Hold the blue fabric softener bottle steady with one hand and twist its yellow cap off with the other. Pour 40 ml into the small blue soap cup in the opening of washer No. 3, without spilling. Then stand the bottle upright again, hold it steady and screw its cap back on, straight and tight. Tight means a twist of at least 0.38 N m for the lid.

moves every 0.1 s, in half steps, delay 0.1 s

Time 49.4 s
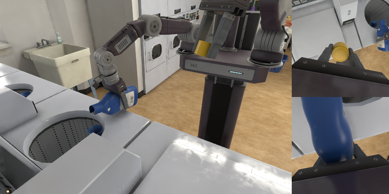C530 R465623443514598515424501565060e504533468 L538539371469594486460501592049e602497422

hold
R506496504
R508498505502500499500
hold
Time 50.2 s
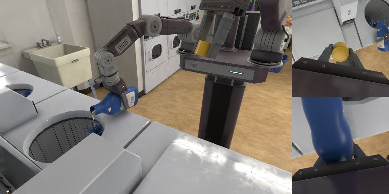C530 R466624444515598515424501565060e504533468 L538539371469594486460501592049e602497422

hold
hold
hold
R504492501501500497500
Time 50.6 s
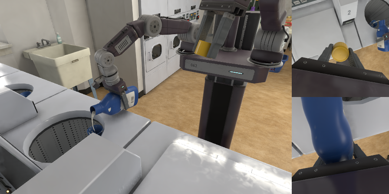C530 R466624444515598516424501565060e504533468 L538539371469594486460501592049e602497422

hold
R504494501500500500500
hold
hold
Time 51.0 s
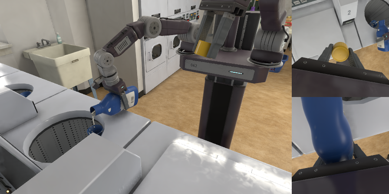C530 R466624444516598516424502565060e504534468 L538539371469594486460501592049e602497422

hold
R503492503
hold
hold
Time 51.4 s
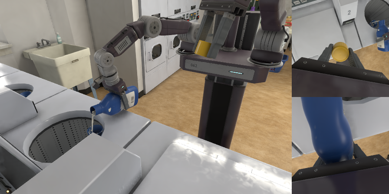C530 R466624444516598516424502565060e504534468 L538539371469594486460501592049e602497422

hold
hold
hold
hold
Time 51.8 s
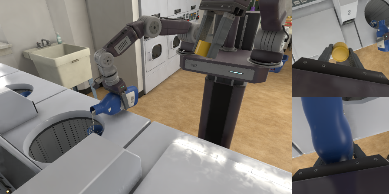C530 R466624444516598516424502565060e504534468 L538539371469594486460501592049e602497422

hold
hold
hold
hold
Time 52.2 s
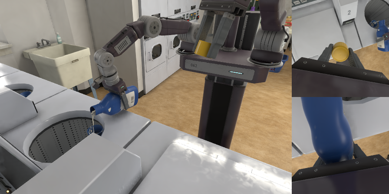C530 R466624444516598516424502565060e504534468 L538539371469594486460501592049e602497422

R497488492495500504500
R493482486489500510500
R489478483487500511500
R490478484487500511500
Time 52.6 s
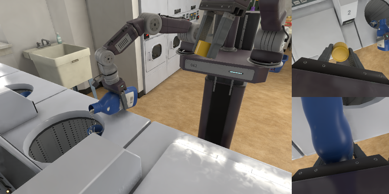C530 R463622441509599509424502564060e505529469 L538539371469594486460501592049e602497422

R491480488490500508500
R497482492494500507500
R501486497497500503500
hold
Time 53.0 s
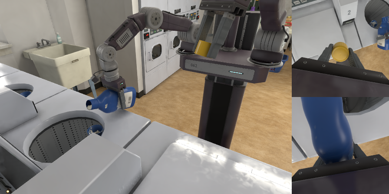C530 R462620439505600504423502564060e506525470 L538539371469594486460501592049e602497422

hold
hold
hold
hold
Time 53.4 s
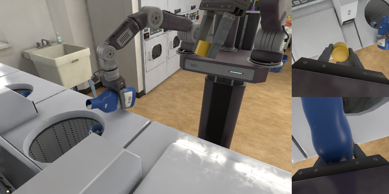C530 R462620440505600504423502564060e506525470 L538539371469594486460501592049e602497422

hold
hold
R512500510505500496500
R520506520508500493500
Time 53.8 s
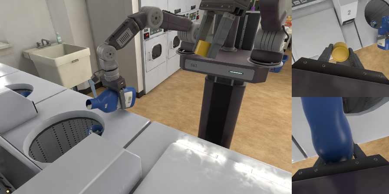C530 R463621441507600506424502564060e506525470 L538539371469594486460501592049e602497422

R518506519510500492500
R512500510510500492500
R508498505509500495500
R506496504507500495500
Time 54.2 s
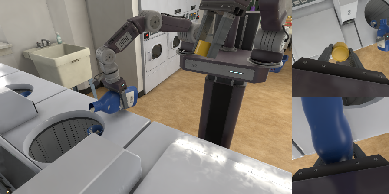C530 R465623443512599512424502565060e505530469 L538539371469594486460501592049e602497422

R505494502505500496500
R505494502505500496500
R505494502
R505494502502500499500
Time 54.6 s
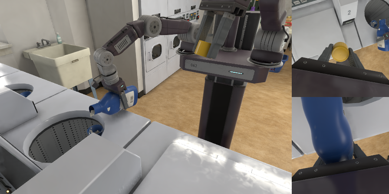C530 R465623443515598515424502565060e504534468 L538539371469594486460501592049e602497422

hold
hold
R503494501500500500500
hold
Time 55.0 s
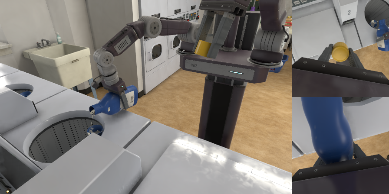C530 R465623443515598516424501565060e504534468 L538539371469594486460501592049e602497422

hold
hold
hold
R501490496495500504500
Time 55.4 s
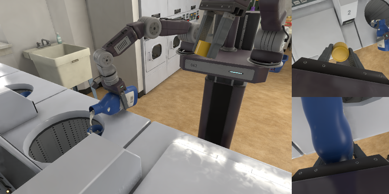C530 R465623443515598516424502565060e504535468 L538539371469594486460501592049e602497422

R497486491490500508500
R493482488487500511500
R491480486487500511500
R494480489491500510500
